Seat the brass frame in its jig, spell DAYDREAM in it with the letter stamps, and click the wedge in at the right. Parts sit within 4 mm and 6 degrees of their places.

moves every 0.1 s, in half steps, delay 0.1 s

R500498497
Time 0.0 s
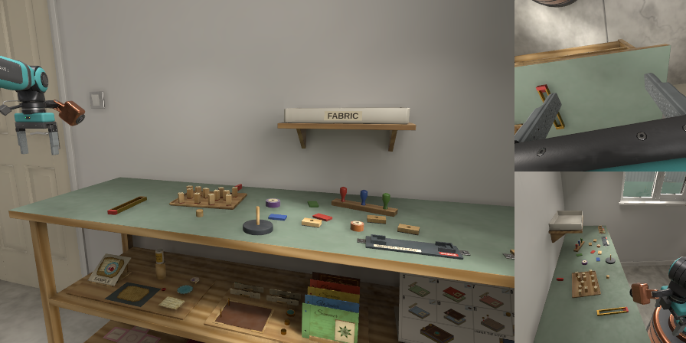C511 R324537514500600500403500524110

B501496500
B504486500
B508472500
B512458500
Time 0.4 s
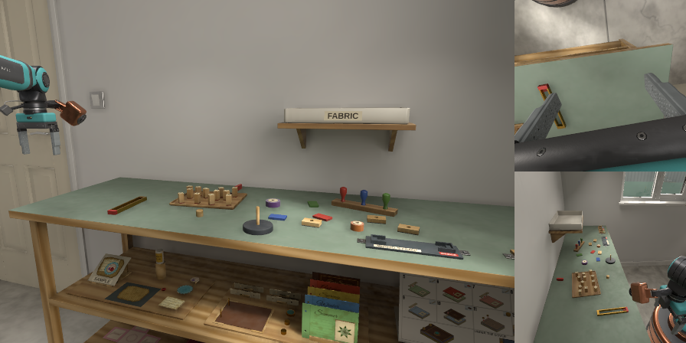C511 R326537514500600500403501524110

B516447500
B518440500
B519437500
B518437500
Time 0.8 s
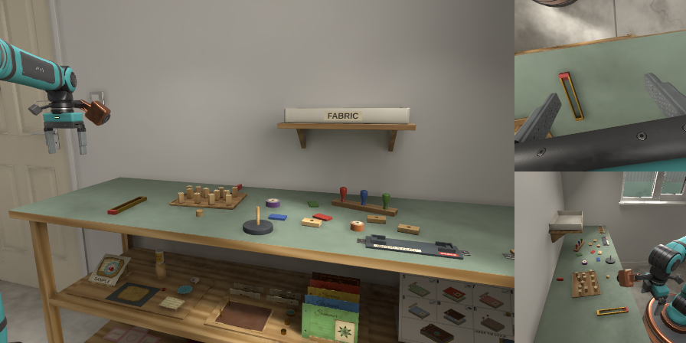C511 R349537515500600500403500524110

B517441500
B515449500
B512461500
B508474500
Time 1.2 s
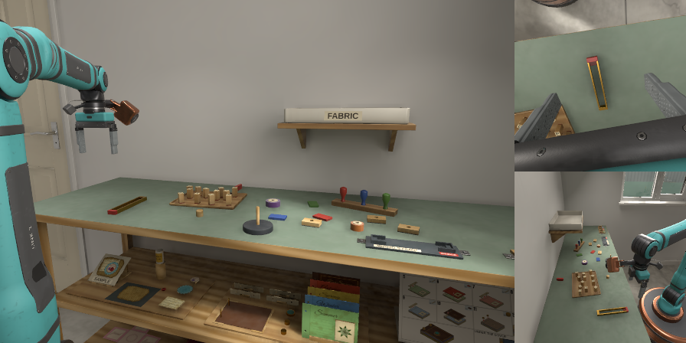C511 R373537516500600500403500524110

hold
hold
hold
hold
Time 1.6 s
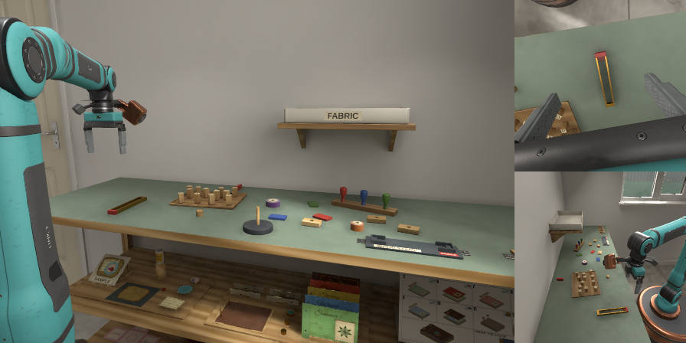C511 R377537516500600500403500524110

hold
R506532508500500500460
R509568520500502500460
R513612532500504500460
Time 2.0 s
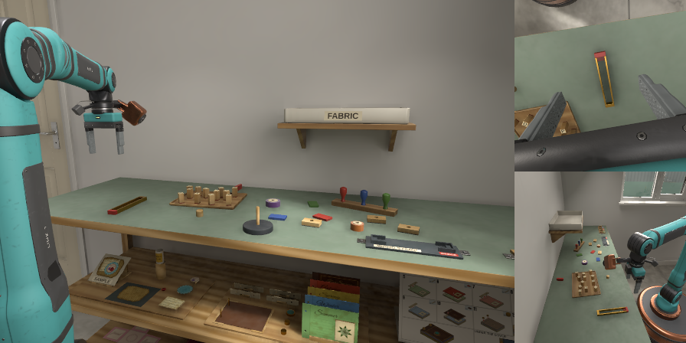C511 R377538516500600500403500524085

R517638542500504500472
R520656545501504501500
R522662547501504501500
R517652539
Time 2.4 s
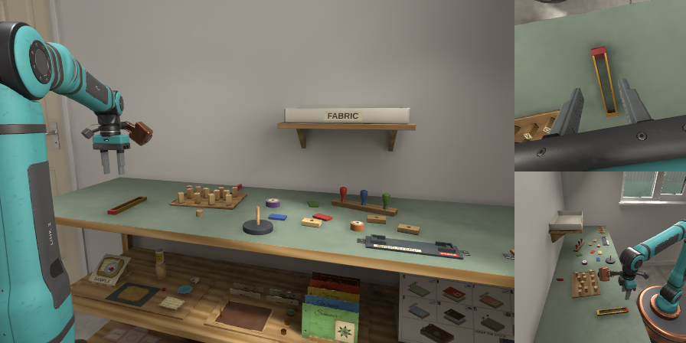C511 R380558523500600499403500526046

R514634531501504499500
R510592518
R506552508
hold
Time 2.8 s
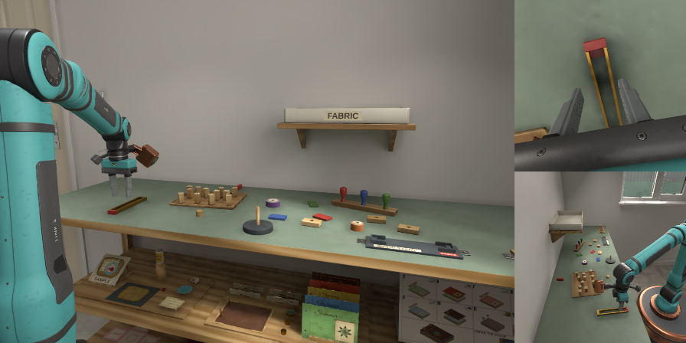C511 R382578528500600500404500527046

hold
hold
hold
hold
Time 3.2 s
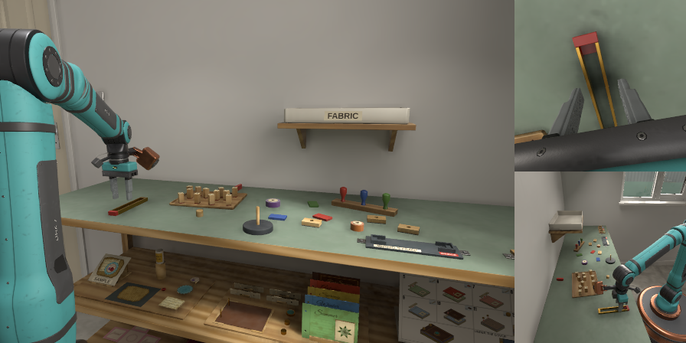C511 R382579528500600500404500528046

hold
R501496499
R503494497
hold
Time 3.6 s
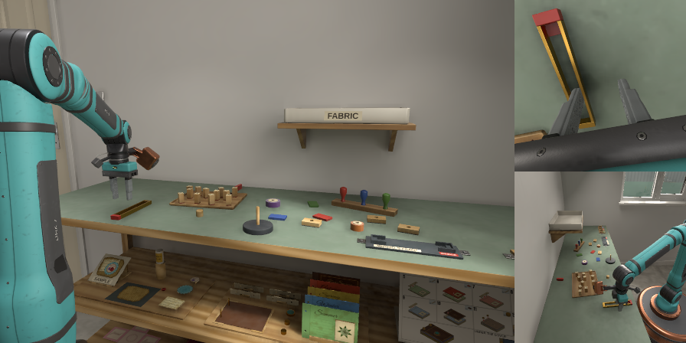C511 R382579528500600500404500528046

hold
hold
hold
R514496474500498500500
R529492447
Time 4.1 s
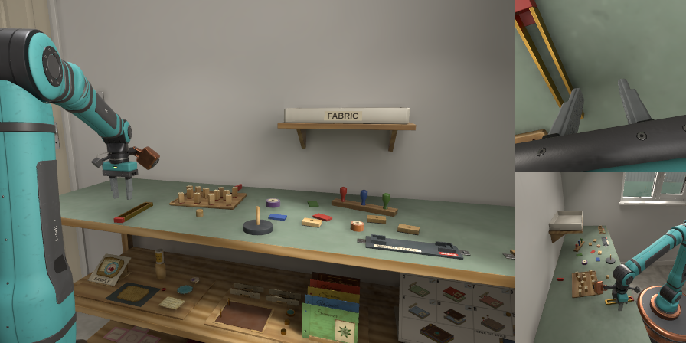C511 R382579528500600500404500528046

R548488415501494501500
R559486395501494501500
R557496396500494500500
R552508411500494500500
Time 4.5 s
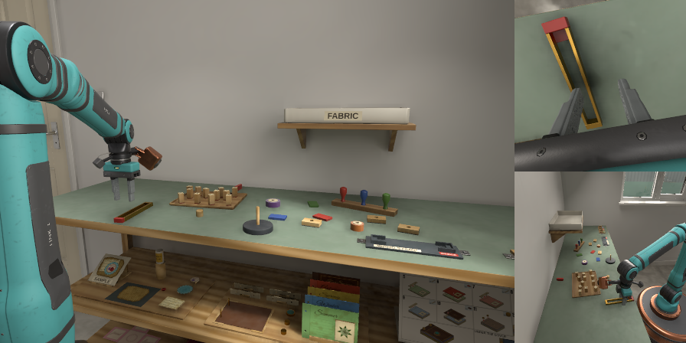C511 R388578516500600500403500525046

R534514440
R520510466
hold
hold
